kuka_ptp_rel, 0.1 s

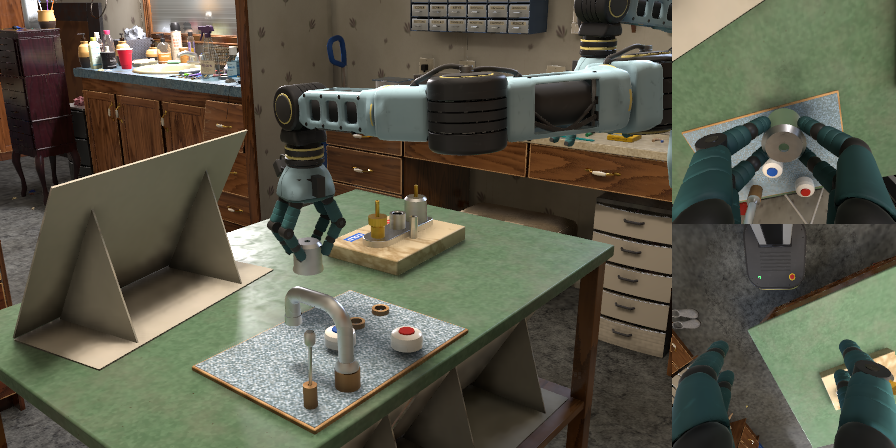R joints 100 7 -81 101 102 -98 5, 343 61 1085, 0 0 -100, 0 100 0, 112, tips 19 -66 131, 19 66 131, -19 66 131, -19 -66 131. L joints 82 94 -87 83 -90 85 -95, 371 603 959, 0 1 -100, 11 -99 -1, 27, tips 19 21 130, 19 -22 130, -19 -22 131, -19 22 130. Torso joints 716. Base. Camera -618 1008 1356, 86 -40 -32, -43 -90 -3

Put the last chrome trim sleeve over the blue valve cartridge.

L: PTP_REL {A1 0.34, A2 -2.76, A3 1.15, A4 0.95, A5 -0.43, A6 1.49, A7 3.70}
L: GRIP(12.3)
